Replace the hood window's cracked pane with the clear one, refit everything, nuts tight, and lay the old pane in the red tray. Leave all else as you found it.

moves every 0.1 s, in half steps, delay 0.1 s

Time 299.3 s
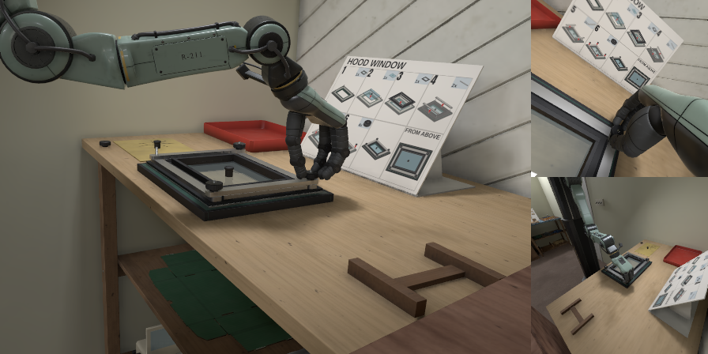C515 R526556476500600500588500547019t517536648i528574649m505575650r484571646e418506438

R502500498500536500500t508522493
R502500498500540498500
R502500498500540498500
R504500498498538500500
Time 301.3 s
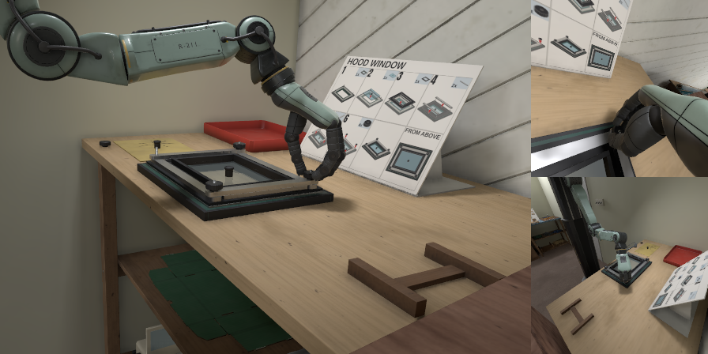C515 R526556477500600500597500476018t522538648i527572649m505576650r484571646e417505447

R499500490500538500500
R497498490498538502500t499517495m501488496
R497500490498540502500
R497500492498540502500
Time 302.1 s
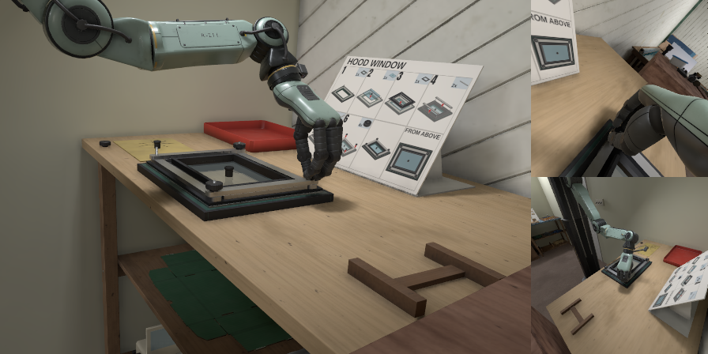C515 R528556477501600501567500426015t523539648i527569648m505577651r484571646e428494458

R491502491498524502500
Rt499517494m501486494
hold
hold
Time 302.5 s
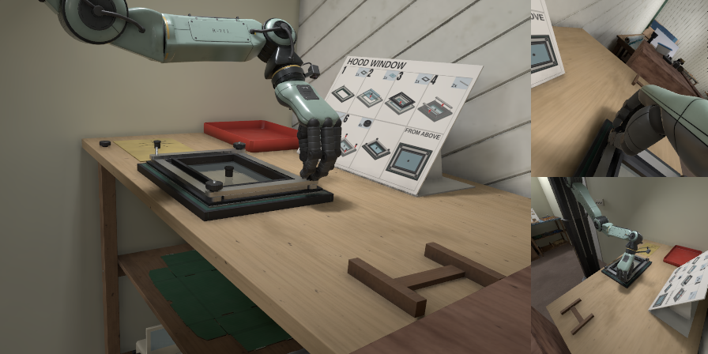C515 R528556477501600500556499417015t522539648i528569648m506577651r484571646e430491460

R498498498500500500500
hold
Rt498517494i499500500
hold
R500500500500500500500
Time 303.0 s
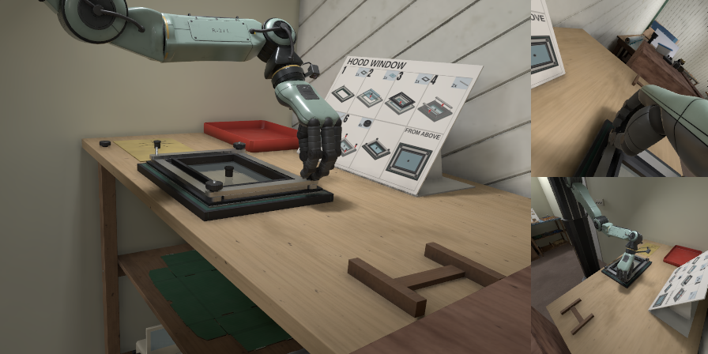C515 R528556477501600500557499418015t521539648i527570648m506578651r484571646e430491460

hold
hold
Rm500484493
R498498498
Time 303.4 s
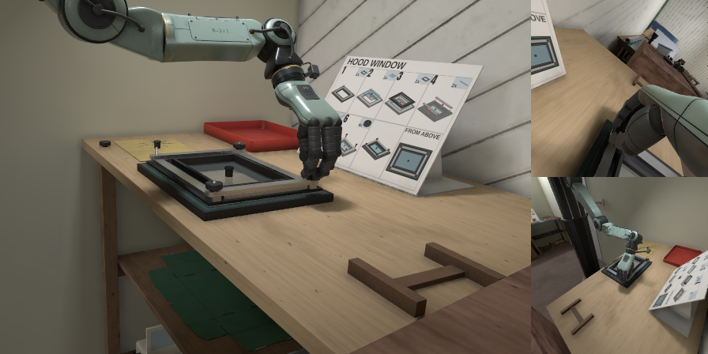C515 R528556477502600500557499418016t521539648i527570648m506578651r484571646e430491460

R500500500500500500500
hold
hold
hold
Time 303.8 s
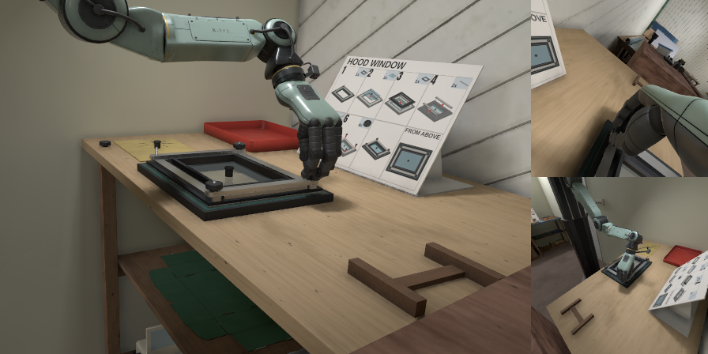C515 R528556477502600500557499418015t520539648i527570648m505578651r484571646e430491460

Rt499510497m501490496
Rt500502499m500498499
Rt500499500i500501500m500501500r500501500
hold
Rt500499500i500502500r500502500
Ri500502500m500501500r500502500
Rt500496500i500505501m500504500r500505500
Rt500491500i500512502m500507499r500510500
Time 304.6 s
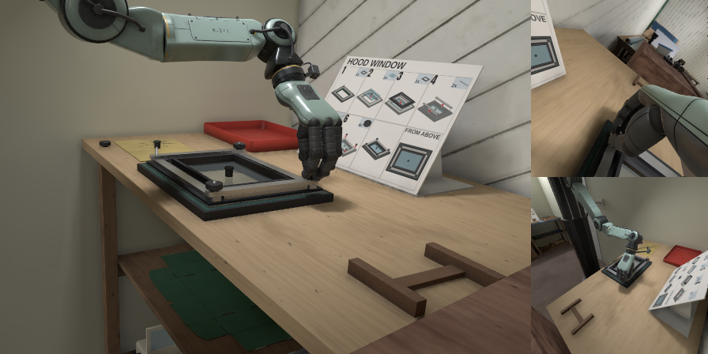C515 R528556477502600500557499418021t520537648i527572648m505580651r484573646e430491460

Rt499491501i500513502r500513500
Ri500509501
Rm501500499
Rt500499500
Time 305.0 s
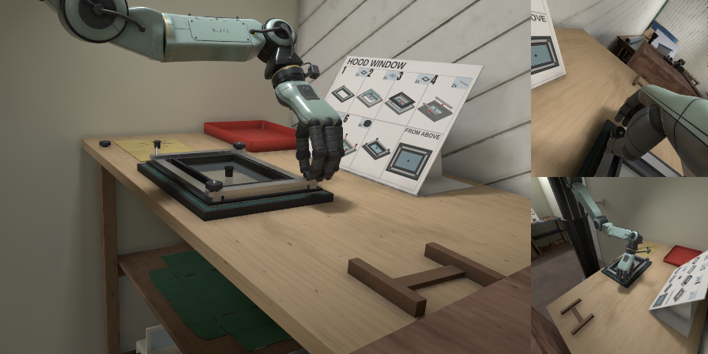C515 R528556477502600500557499418040t520527649i527585650m505587650r484586646e430491460

R498500498500498502500
R493500493500490504500
R491502491500480502500
R495502493500472500500
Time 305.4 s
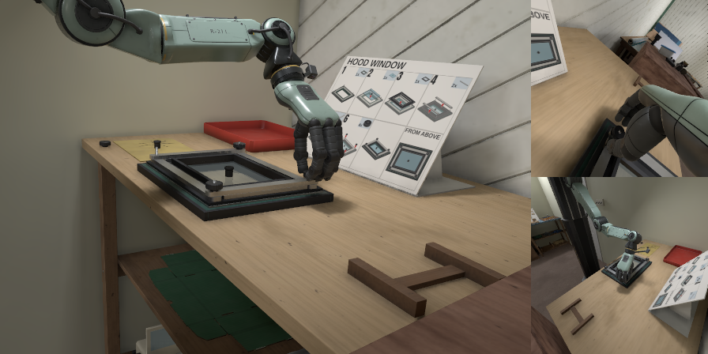C515 R527556476500600500562500421040t520527649i527585650m506586649r484587646e429492459

R496500498500468500500
R498500500500466500500
R500500500500466500500
R500500500500466500500
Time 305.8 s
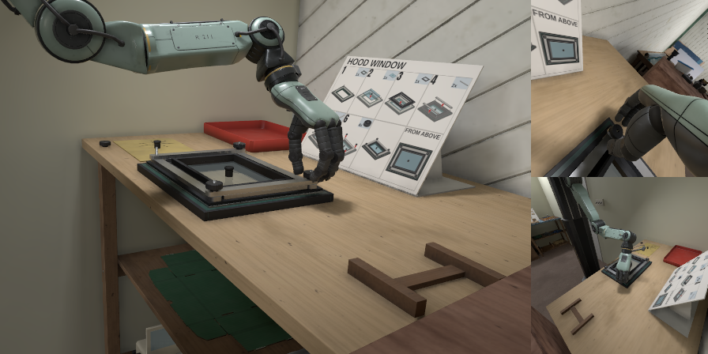C515 R527556476500600500579500439040t520527649i527585650m506586649r484587646e423499454

R500500500500466500500
R500500500502466498500
R500498500502466498500
R498500498500466500500
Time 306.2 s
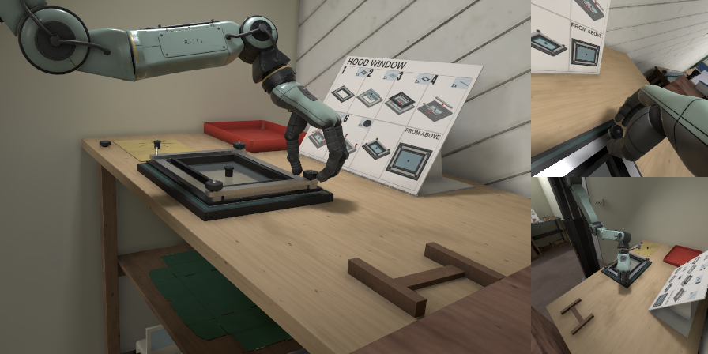C515 R527556476500600500594500465040t520527649i527585650m506586649r484587646e418504448

R500500500500466500500
R500502500502468500500
R500500500502468500500
R500500500500466500500
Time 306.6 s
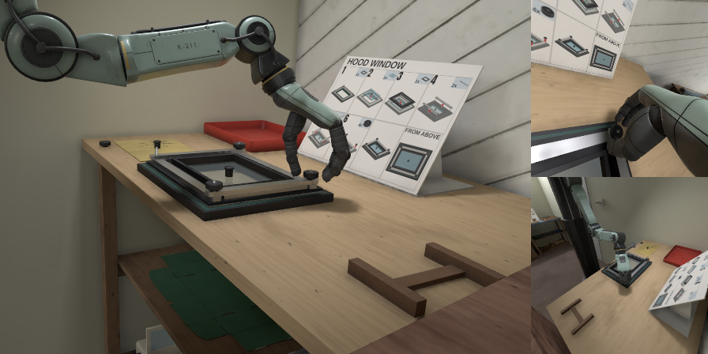C515 R527556476500600500600500491040t520527649i527585650m506586649r484587646e416506445

R500498498500466500500
R498500500502466500500
R500500500502466500500
R500500498500468500500
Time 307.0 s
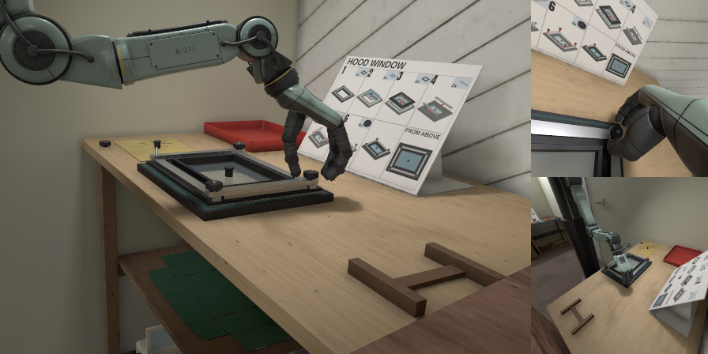C515 R526556476500600500599500514040t520527649i527585650m506586649r484587646e415507442

R500498500500468500500
R500500500502466500500
R500500500502466500500
R498500498500466500500
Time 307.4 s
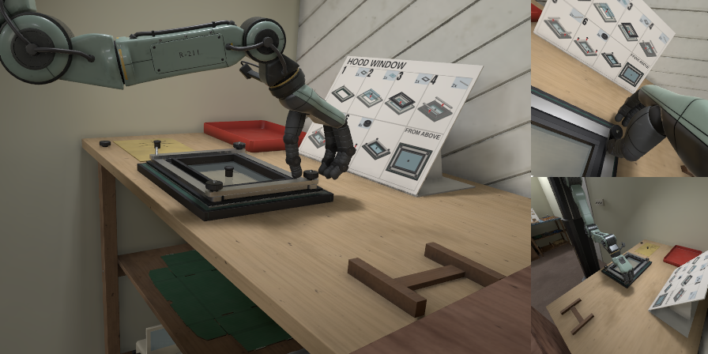C515 R527556476500600500592500540040t520527649i527585650m506586649r484587646e417506439

R500500500500466500500
R500500500502468500500
R500500500502468502500
R500500498500466502500
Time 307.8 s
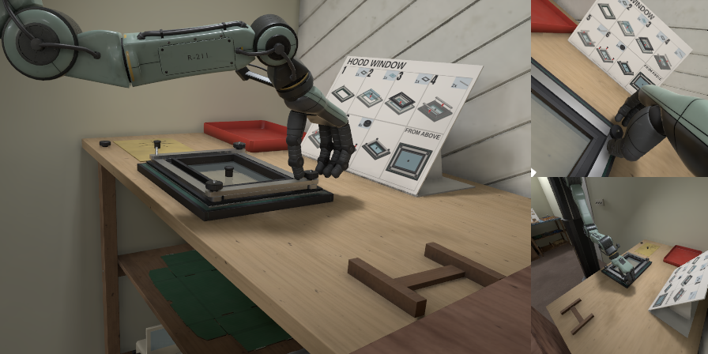C515 R526556476500600500579500562040t520527649i527585650m506586649r484587646e421504437

R500498500500466500500
R498500500500466500500
R498500500500466500500
R500498500502466500500
